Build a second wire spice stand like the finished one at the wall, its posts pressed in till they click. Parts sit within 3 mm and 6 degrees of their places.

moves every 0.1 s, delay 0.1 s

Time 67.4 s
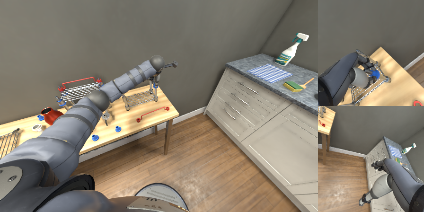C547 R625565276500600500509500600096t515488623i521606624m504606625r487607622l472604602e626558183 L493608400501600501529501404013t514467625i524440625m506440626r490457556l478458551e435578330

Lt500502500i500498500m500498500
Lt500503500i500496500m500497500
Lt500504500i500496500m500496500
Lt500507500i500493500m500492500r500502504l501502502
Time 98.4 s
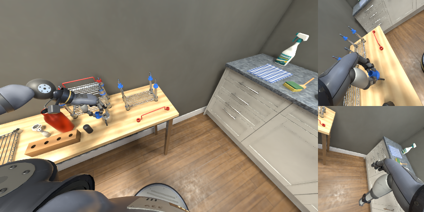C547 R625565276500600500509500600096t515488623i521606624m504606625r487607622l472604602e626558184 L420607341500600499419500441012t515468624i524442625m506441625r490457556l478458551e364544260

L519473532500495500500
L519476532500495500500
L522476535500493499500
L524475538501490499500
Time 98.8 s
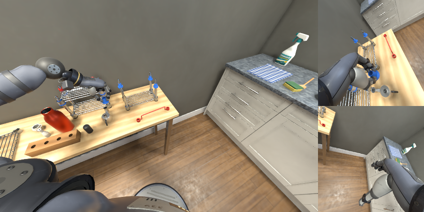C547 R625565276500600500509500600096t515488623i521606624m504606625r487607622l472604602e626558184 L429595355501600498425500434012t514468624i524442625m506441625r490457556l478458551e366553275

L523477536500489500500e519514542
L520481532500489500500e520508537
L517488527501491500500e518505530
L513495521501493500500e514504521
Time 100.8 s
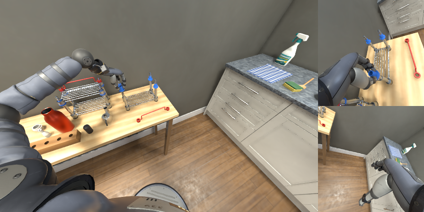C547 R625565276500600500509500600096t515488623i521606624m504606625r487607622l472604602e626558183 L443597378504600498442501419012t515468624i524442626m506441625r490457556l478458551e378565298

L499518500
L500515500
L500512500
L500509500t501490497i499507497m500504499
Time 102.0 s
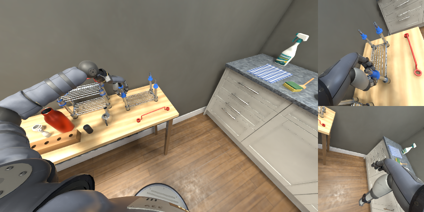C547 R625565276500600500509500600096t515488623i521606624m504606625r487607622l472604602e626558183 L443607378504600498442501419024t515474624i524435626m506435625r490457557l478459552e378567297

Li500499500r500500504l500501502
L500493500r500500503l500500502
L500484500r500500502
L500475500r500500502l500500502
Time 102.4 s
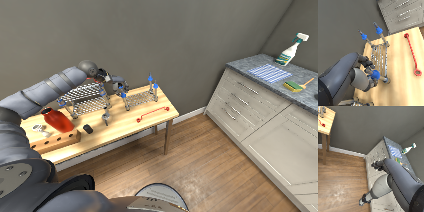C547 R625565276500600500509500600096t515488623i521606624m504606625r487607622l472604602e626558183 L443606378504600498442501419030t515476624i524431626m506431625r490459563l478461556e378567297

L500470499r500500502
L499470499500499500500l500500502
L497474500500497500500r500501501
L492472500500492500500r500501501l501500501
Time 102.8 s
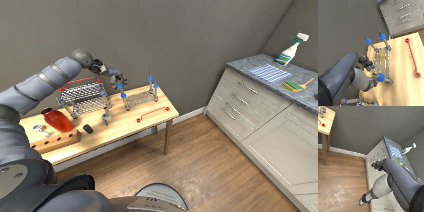C547 R625565276500600500509500600096t515488623i521606624m504606625r487607622l472604602e626558183 L443594378504600498442501418030t515475624i524431626m506431625r490459565l478461558e378564298

L487466499500488500500e496487497
L483459497500484500500
L479453497500480500500
L475454496500478500500
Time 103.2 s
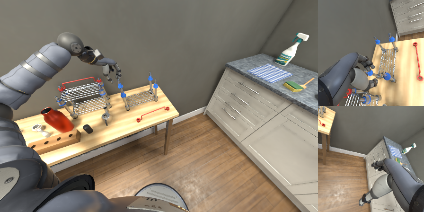C547 R625565276500600500509500600096t515488623i521606624m504606625r487607622l472604602e626558183 L438579377505600499457501410030t515475624i524431626m506431625r490460566l479461559e377559298

L470459494500478500500
L464467491500478500500
L458474488500478500500
L453481484500478500500
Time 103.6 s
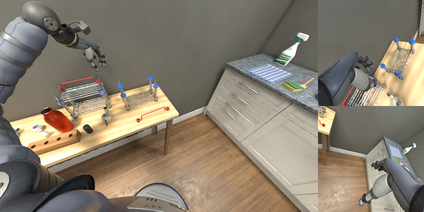C547 R625565276500600500509500600096t515488623i521606624m504606625r487607622l472604602e626558183 L424561375505600501489501401030t515475624i524431626m506431625r490460566l479461559e376554296

L449486482500478500500
L445491481500478500500
L442494480500478501500
L441498479500479501500
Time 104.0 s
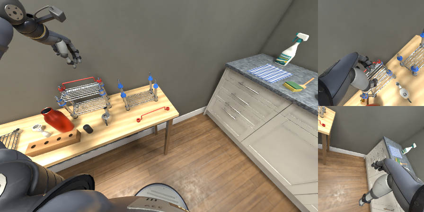C547 R625565276500600500509500600096t515488623i521606624m504606625r487607622l472604602e626558183 L402555367505600503523502403030t515475624i524431626m506431625r490460566l479461559e370552285

L440501478500479500500
L440504477500478500500
L440507476500478501500e492497467
L442511476499478501500e494500469
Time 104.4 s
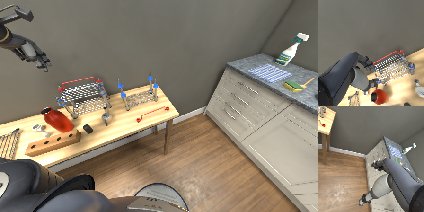C547 R625565276500600500509500600096t515488623i521606624m504606625r487607622l472604602e626558183 L376555357504600505553502415030t515475624i524431626m506431625r490460566l479461559e365550269

L445513476500478500500
L448516476500478500500
L451520475500478501500
L454523474500478501500
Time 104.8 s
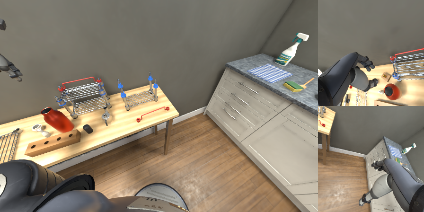C547 R625565276500600500509500600096t515488623i521606624m504606625r487607622l472604602e626558183 L351561347502600505578502438030t515475624i524431626m506431625r490460566l479461559e363549256

L456525474500478500500
L458527474500478500500
L461530474500478501500
L464534474500478501500
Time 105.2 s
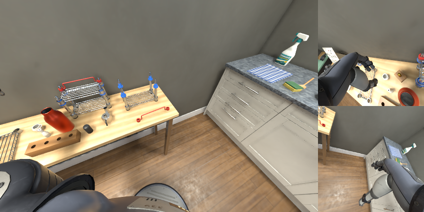C547 R625565276500600500509500600096t515488623i521606624m504606625r487607622l472604602e626558184 L332572335500600506594502467030t515475624i524431626m506431625r490460566l479461559e363547246

L466536474499478500500
L468538474499478500500
L469540474500478501500e500502498
L470541473500478501500e499505502
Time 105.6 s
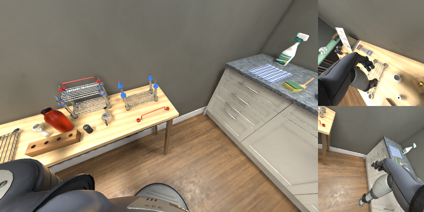C547 R625565276500600500509500600096t515488623i521606624m504606625r487607622l472604602e626558184 L316587323498600505600502500030t515475624i524431626m506431625r490460566l479461559e364546243

L471542473500478500500
L471542474500479500500
L472543475499479501500
L475539478499481501500
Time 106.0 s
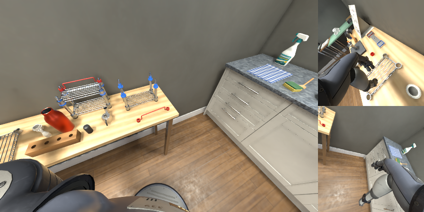C547 R625565276500600500509500600096t515488623i521606624m504606625r487607622l472604602e626558183 L303606311496600504594502533030t515475624i524431626m506431625r490460566l479461559e363548245

L480534483500485500500
L487526488500490500500
L493519492500494500500
L496510496500497500500
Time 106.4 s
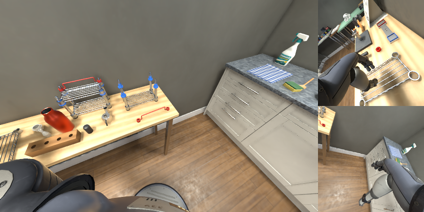C547 R625565276500600500509500600096t515488623i521606624m504606625r487607622l472604602e626558183 L294622303495600503584502554030t515475624i524431626m506431625r490460566l479461559e363551252

L499503499
hold
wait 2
Lt500504501i500494500m500498501
Lt500520502i501476499m500485501r500500504l500501503
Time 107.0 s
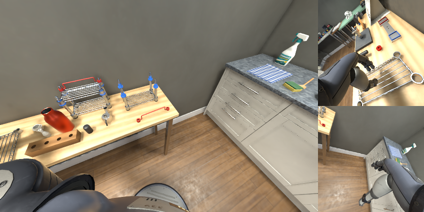C547 R625565276500600500509500600096t515488623i521606624m504606625r487607622l472604602e626558183 L293624302495600503583502556030t515475624i524431626m506431625r490460566l479461559e363551253

Lt498540496i499457492m500466497r497485534l500500519
Lt499549486i498453484m498451488r496448548l496474543
Lt500540481i497469486m498458485r496415530l490432534
Lt500521486i498482488m498476488r498427503l490421505
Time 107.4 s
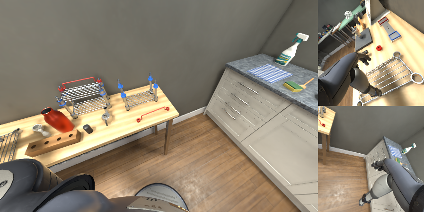C547 R625565276500600500509500600096t515488623i521606624m504606625r487607622l472604602e626558183 L293624302495600503583502556096t514514622i523389618m506397622r487444603l479459584e363551253

Lt501508492i499492494m499488492r502462490l493446484
Lr502487493l500477482
Lt501500500i500500501m500501501r501499501l502496496
L500505500t500492507i500509509m500512510r500510508l503503504
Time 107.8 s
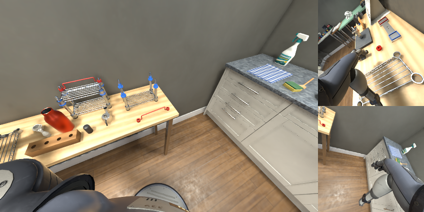C547 R625565276500600500509500600096t515488623i521606624m504606625r487607622l472604602e626558183 L293624302495600503583502556096t515536607i521371607m504370609r487372606l468379588e363551253

L501513500500500501500t500489509i500512510r500512510l502507508
L501521500t500489509i500509507m500505504r500506504l501504504
L500528500t500494505i500503502m500501500r500504503l501504504
L500528500t500492503i500508503m500505501r500502501
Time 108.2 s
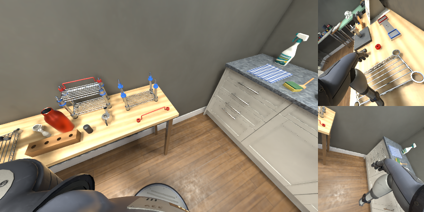C547 R625565276500600500509500600096t515488623i521606624m504606625r487607622l472604602e626558183 L293629302494600503583503556096t515526616i521381616m504381618r487381614l471384593e363552255

L500523500t500504497i500504503m500505504r500503502l500503503
L500517500t500502498i500504503r500505503l500505504
L500514500t500501500i500502502m500503503r500505503
L500509499t500497502i500506504m500506503r500505503l500504503
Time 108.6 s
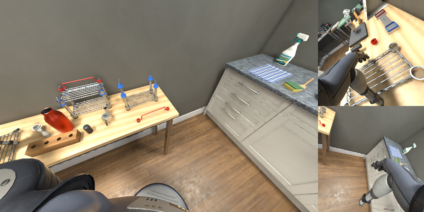C547 R625565276500600500509500600096t515488623i521606624m504606625r487607622l472604602e626558183 L293640302494600503583503556096t515524616i521386620m504385620r487385617l472388597e364554261

Lt500496502i500506503m500506503r500504503l500505504
L500500500t500495503i500508504m500505503r500504503l500507504
Li500504501m500505502r500505502l500506504
Lt500496502m500505501r500507501l500505503
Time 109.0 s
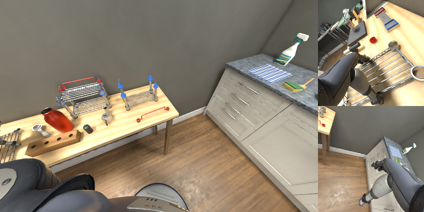C547 R625565276500600500509500600096t515488623i521606624m504606625r487607622l472604602e626558183 L293642302494600503583503556096t515520619i521394624m504391624r487391621l472396602e364554263

Lt500500499i500499500m500505501r500506500l500505502
Li500497499r500505500
Lm500506500r500505500l500498499
Lt500501500r500505500l500492496
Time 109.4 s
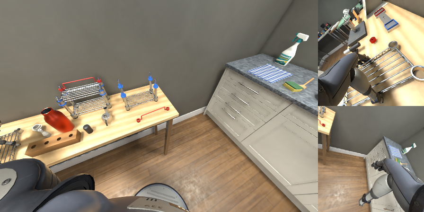C547 R625565276500600500509500600096t515488623i521606624m504606625r487607622l472604602e626558183 L293642302494600502583503556096t515519619i521393624m504395625r488398622l472402606e364554263

Lt500501500m500505500r500505500l500492496
Lm500506501r500500501
Lm500506501r500499500
hold
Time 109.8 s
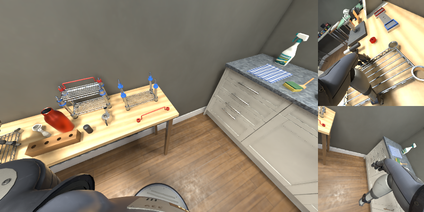C547 R625565276500600500509500600096t515488623i521606624m504606625r487607622l472604602e626558183 L293642302494600502583504556096t515521618i521392623m504399625r488402622l472395602e364554263

Lm500505500
Lm500505500
Lm500501500
Lt500478506i500512504m500506501r500503501l500502501
Lt501456506i499524505m500513500r500506501l500503502
L500498500t502442500i499531503m500520499r500509501l500503502
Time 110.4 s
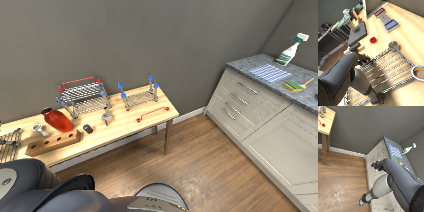C547 R625565276500600500509500600096t515488623i521606624m504606625r487607622l472604602e626558183 L293642302494600502583504556096t515518620i521395624m504401625r487401622l472396602e364554263

L499495500m500522498r501511501l500504502
L499488500t500443498i500529503m501525497
L500479500i500529504m501526498l500502501e498499485
L501475499t498444498
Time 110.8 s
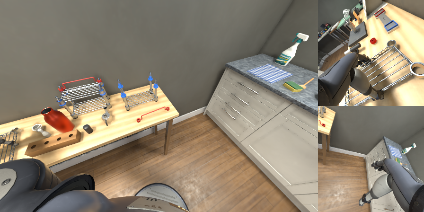C547 R625565276500600500509500600096t515488623i521606624m504606625r487607622l472604602e626558183 L294640302494600503583503556096t518512622i520399625m504400625r487401622l473401605e364553261

L501478499
L500486499t497445498i500533504
hold
Lt496444497l500501501
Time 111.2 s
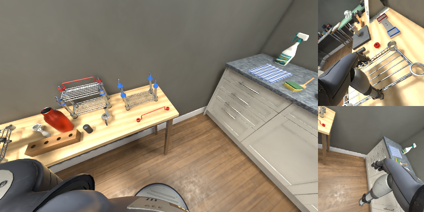C547 R625565276500600500509500600096t515488623i521606624m504606625r487607622l472604602e626558184 L293631302494600503583503556096t518513623i520396625m504399625r487400621l472401605e363552256

hold
L501499500t495444497l500503501
L503495502500502500500t494444498l500504502
L507491505500503500500
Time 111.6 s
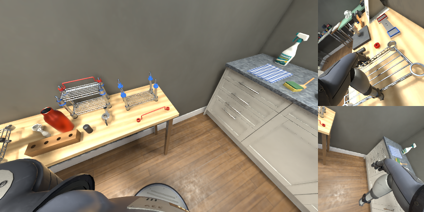C547 R625565276500600500509500600096t515488623i521606624m504606625r487607622l472604602e626558184 L293631302494600503583503556096t517514622i521396625m504399625r487399621l473402606e363552255

L512485509500505500500
L517478513500508500500t494445498i500535504m501528497
L522470516500510500500
L527464521500512500500
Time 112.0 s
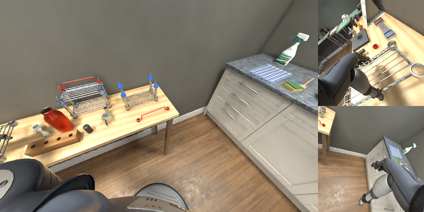C547 R625565276500600500509500600096t515488623i521606624m504606625r487607622l472604602e626558183 L298624306495600503587503549096t516514622i521396625m504399625r487399621l473403606e363550251

L532460525501515500500
L535457527501517499500e501497487
L537455528500517499500e501500492
L538456529500517499500
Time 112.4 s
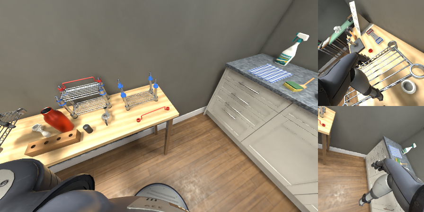C547 R625565276500600500509500600096t515488623i521606624m504606625r487607622l472604602e626558184 L312607317495600505596503529096t515514622i521396625m504399625r487399621l473403606e363548245

L539458531500518500500t494446499r502514502l499503501
L541461532501519500500
L544467533501520499500t495447499l499501501
L547472533500520499500r501513502l499499500
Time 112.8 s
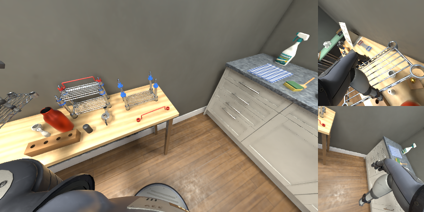C547 R625564276500600500509500600096t515488623i521606624m504606625r487607622l472604602e626558184 L329588330497600506600503502096t514514622i521396625m504399625r488399622l473404606e363547246

L551481533500520499500
L554489533500519499500
L556495532501518499500t497448499r501513502l499502501
L557498530501516499500
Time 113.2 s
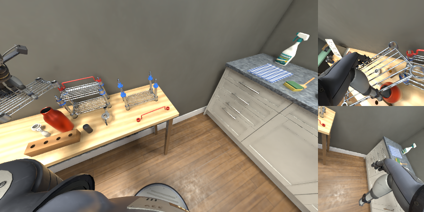C547 R625564276500600500509500600096t515488623i521606624m504606625r487607622l472604602e626558184 L351580345500600507596502472096t513514622i521396625m504398625r488398622l472402606e363549256

L558500529500515500500
L558500530500514500500l499503501
L558501530500514499500
L558501529500513499500t498449500i499536504m501529498l499501501e512505539
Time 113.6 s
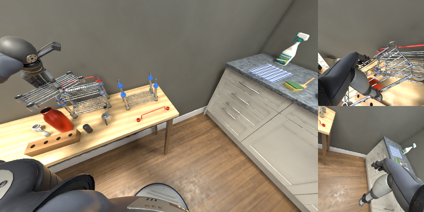C547 R625564276500600500509500600096t515488623i521606624m504606625r487607622l472604602e627558184 L376579358501600507587502451096t513514622i521396625m504399625r488398622l472403606e365551270

L558501528501513499500t499449500l499500500e515503541
Re500497498 L558501528501513499500e518503541
L558501528500513499500
L558500529500513500500
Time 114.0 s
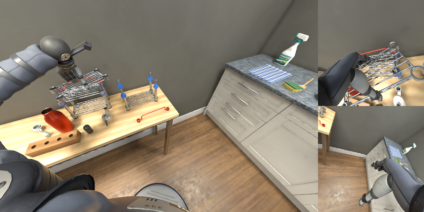C547 R625565276500600500509500600096t515488623i521606624m504606625r487607622l472604602e626557183 L402581371504600507575501434096t513514622i522397625m505400626r488399622l472403606e372554288

L558502529501512500500t501448499r500511501
L558502529501512499500
L558502528500512499500
L557503528500512499500e535499534
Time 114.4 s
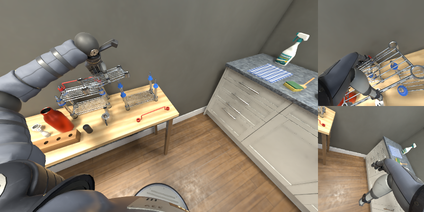C547 R625565276500600500509500600096t515488623i521606624m504606625r487607622l472604602e626557183 L427582383506600506562501421096t514514622i521397625m505400626r488399622l472403606e384556306

L555504527501512500500
L551504525501511500500
L544506521501510499500
L535507517501508499500
